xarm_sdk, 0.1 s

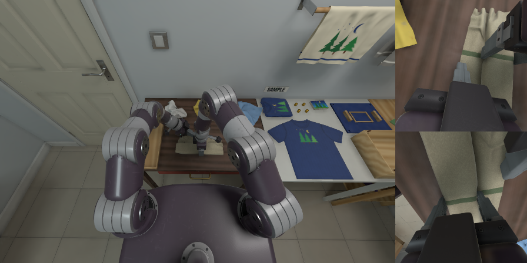R 421 -20 797, 0 0 -100, 100 -2 0, 70. L 511 30 799, 0 -64 -77, -100 1 -1, 0. Base. Head 0 57. Camera 13 1 1616, 54 0 -84, 0 -100 0
right.set_servo_cartesian([420.7, -20.3, 797.3, -179.9, 0.3, 88.7])
right.set_gripper_position(635)
left.set_servo_cartesian([511.2, 30.3, 799.3, -179.1, -39.9, -91.1])
left.set_gripper_position(0)
base.move(0.0, 0.0, 0.0)
head.move(0.1, 57.3)

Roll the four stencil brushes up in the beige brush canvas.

right.set_servo_cartesian([419.5, -20.9, 796.5, -179.9, 0.3, 88.7])
right.set_gripper_position(599)
left.set_servo_cartesian([511.2, 29.7, 797.3, -179.1, -39.9, -91.1])
